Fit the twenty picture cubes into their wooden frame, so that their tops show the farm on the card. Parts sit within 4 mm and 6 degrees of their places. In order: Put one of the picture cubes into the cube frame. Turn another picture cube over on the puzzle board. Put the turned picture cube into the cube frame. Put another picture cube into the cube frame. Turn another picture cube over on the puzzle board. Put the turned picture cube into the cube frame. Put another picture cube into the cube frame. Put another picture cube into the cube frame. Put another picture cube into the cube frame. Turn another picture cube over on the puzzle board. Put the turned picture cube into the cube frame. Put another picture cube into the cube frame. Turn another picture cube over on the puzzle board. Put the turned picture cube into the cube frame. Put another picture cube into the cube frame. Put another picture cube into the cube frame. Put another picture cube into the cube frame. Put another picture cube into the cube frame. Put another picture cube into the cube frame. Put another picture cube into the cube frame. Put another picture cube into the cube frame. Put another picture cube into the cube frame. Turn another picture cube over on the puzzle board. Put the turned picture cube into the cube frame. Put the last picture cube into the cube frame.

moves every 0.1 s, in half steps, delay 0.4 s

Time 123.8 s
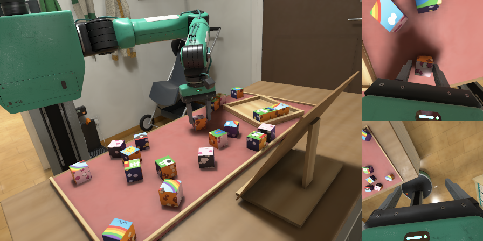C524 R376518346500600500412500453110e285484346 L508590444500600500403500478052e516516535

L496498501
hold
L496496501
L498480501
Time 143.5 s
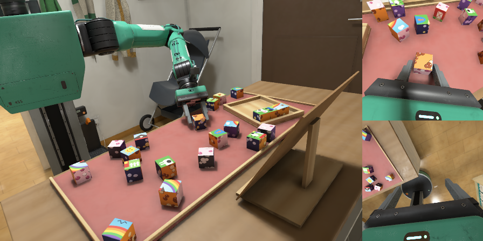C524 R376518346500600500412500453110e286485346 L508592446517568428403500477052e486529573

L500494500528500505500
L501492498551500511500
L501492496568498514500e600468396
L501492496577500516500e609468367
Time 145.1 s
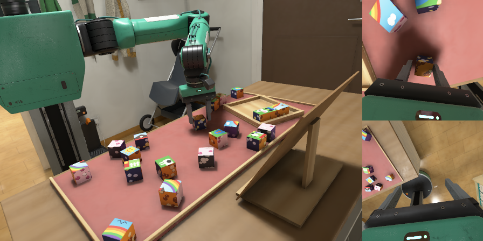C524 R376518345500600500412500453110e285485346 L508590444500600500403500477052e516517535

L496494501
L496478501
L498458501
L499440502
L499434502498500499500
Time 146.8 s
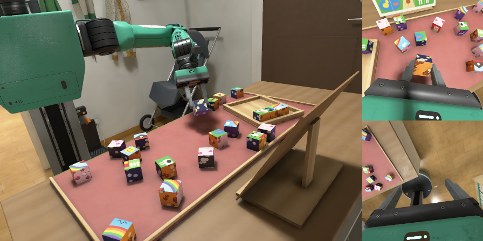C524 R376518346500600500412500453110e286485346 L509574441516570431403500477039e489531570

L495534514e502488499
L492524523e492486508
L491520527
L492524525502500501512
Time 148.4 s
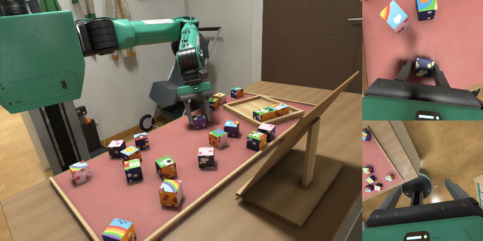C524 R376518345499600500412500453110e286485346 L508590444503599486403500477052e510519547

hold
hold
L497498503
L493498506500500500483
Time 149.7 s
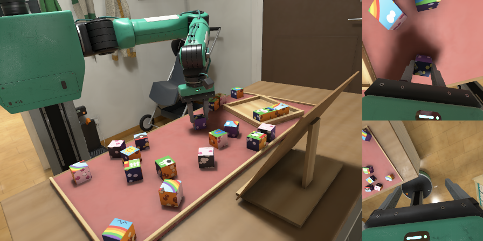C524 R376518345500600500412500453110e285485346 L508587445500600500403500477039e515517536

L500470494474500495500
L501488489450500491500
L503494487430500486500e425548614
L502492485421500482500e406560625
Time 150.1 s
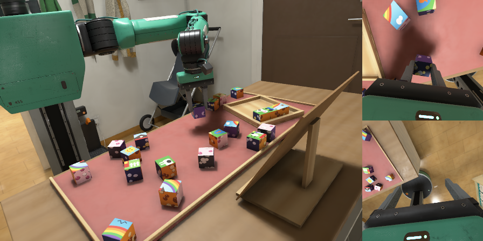C524 R376518345500600500412500453110e286485346 L507577445501600497403500477039e514517539

L500490484421502482500e400558610
L499490488438502486500
L500498492458500491500
L499528496478500496500
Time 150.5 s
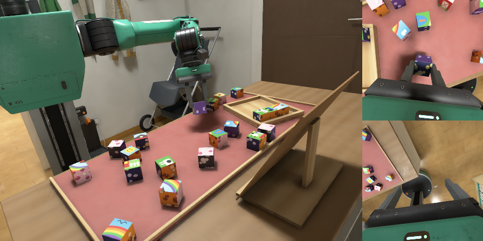C524 R376518346500600500412500453110e286485346 L509575442511589455403500477039e500525560

L498558501491500498509e495506504
L497564503e505506495
L497552503e512494491
L495536514e506480498
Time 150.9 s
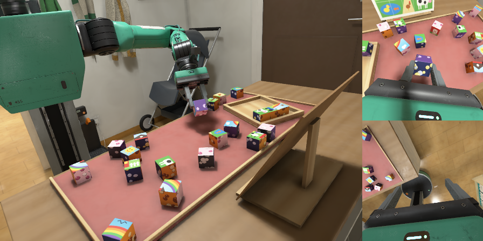C524 R376518345500600500412500453110e286485346 L509576440517568429403500477039e488531571

L492526523
L491520527
L493522527502500499512
L497516518
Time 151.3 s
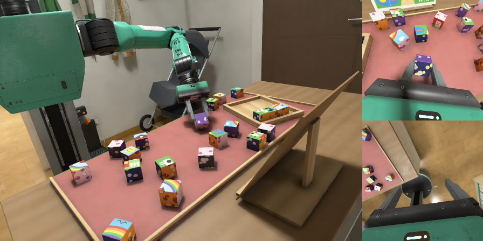C524 R376518345500600500412500453110e286484346 L509588442517567428403500477040e489530570

hold
hold
L498498501502500501500
L498496501513500503500
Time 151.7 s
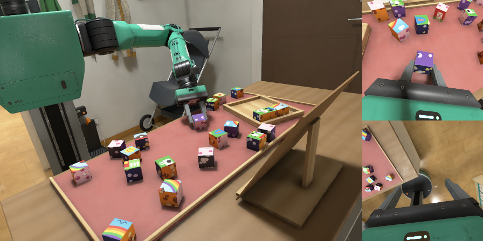C524 R376518345500600500412500453110e286485346 L508592446517568429403500477052e485529573

L500494500529500507500
L501494496549500512500e575474432
L503494495568500514500
L503490495576500514500
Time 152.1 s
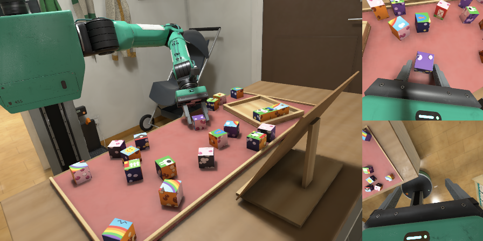C524 R376518346500600500412500453110e286484346 L508592446516571431403500477052e487528572

L499488496576500514500
L498488499561500512500
L498490501544500509500
L499494502524500504500
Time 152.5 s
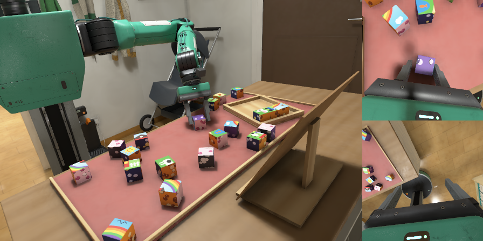C524 R376518345500600500412500453110e286485346 L509591445508594467403500477052e505521554

hold
hold
hold
L494498500500502500500
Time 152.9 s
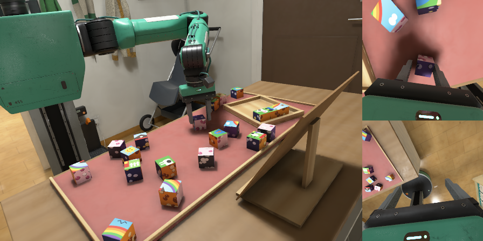C524 R376518345500600500412500453110e286484346 L508590445500600500403500478052e515517536

L492498500500504500483
L492498502500504500500
hold
hold
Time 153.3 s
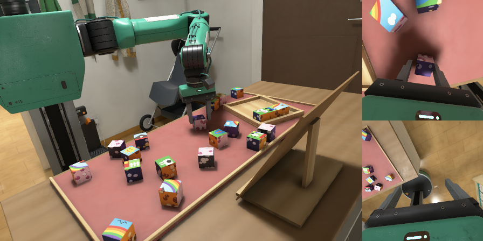C524 R376518345500600500412500453110e285485346 L508590444500600500402500479052e516517535

L498494501
L498478501
L498458501
L498442501
L498434501498500499500
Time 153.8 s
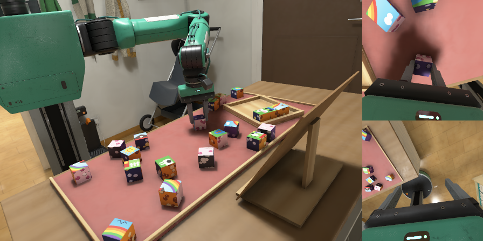C524 R376518345500600500412500453110e285485346 L507590445500600500402500480039e516517535

L499448498487500497500
L501468496474500495500
L502486491452498490500e454530581
L503492487430498486500e427548611
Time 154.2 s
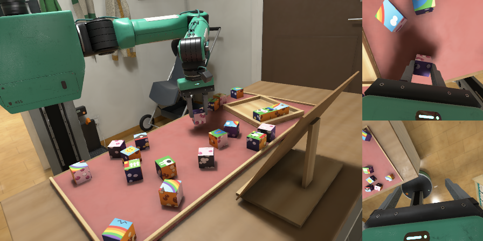C524 R376518345500600500412500453110e286485346 L507581445500600500402500480039e515516537

L501494487419498485500e405558622
L501492487421498484500e399554615
L499492490437498488500e416542581
L500498494458500491500e443528551
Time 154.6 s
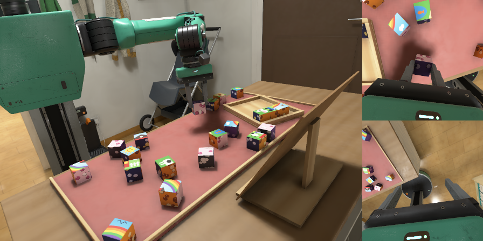C524 R376518345500600500412500453110e286485346 L508575443507594468402500479039e505522553

L499528498480500495500
L498558501493500498509
L496564501
L497552505
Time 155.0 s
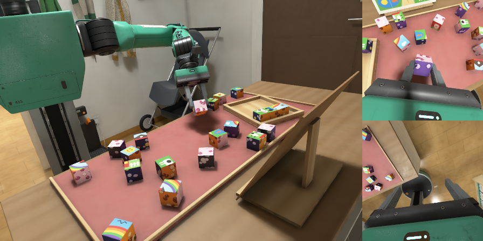C524 R376518346500600500412500453110e286485346 L509574441516572433403500477039e489531570

L494536514e501488504
L492524523e491486513
L493520527500500500500
L492522525501500502512
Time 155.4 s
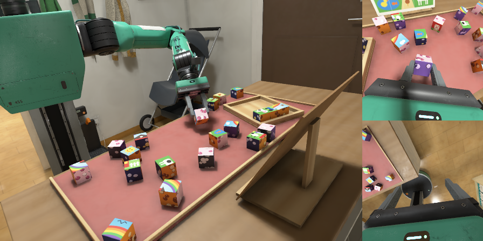C524 R376518345500600500412500453110e286485346 L509586441517568429403500477040e489531570

L496516516
hold
hold
L498498501502500499500
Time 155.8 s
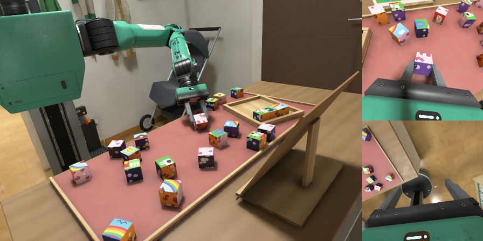C524 R376518346500600500412500453110e286485346 L508590445517568428403500477042e486529573

L498496501513500503500
L500494500528500505500
L501494498550500509500e575472432
L501492496568500514500
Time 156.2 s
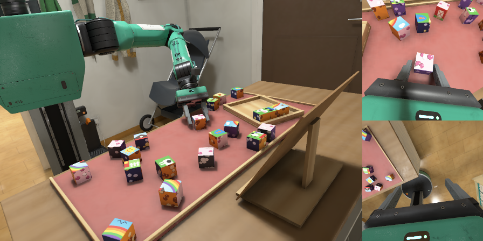C524 R376518345500600500412500453110e286485346 L508592446517568429403500477052e486529573

L501490496577500516500
L499490496577500516500
L499490498563500512500
L498490501543500507500
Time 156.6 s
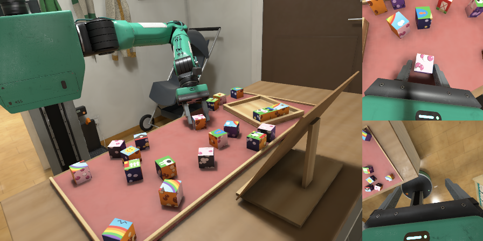C524 R376518346500600500412500453110e286485346 L508592445512585448403500477052e499523561

L499492502522500504500
hold
hold
hold
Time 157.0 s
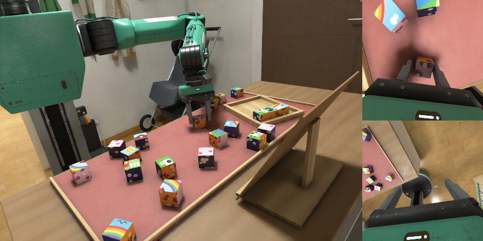C524 R376518345499600500412500453110e286485346 L508590444502600494403500478052e515517537

L494498502
L493498504499500498483
L493498504
hold
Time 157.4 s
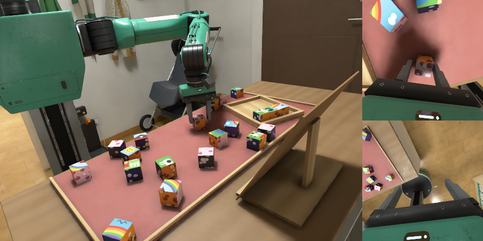C524 R376518346500600500412500453110e285484346 L508589445500600500403500478052e515517535

hold
L498496501
L498480501
L498458501
